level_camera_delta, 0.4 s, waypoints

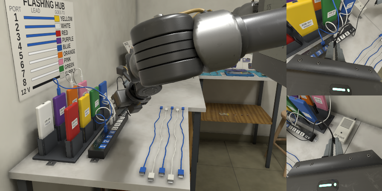R -80 277 1166, -65 68 -35, -50 -3 87, 8. L -78 287 816, -43 65 63, 83 1 55, 8. Base. Camera 394, 0 28 96, 100 0 0

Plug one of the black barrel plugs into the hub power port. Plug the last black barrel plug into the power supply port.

R466505509487525525492 L507505605516471515492 B500500500
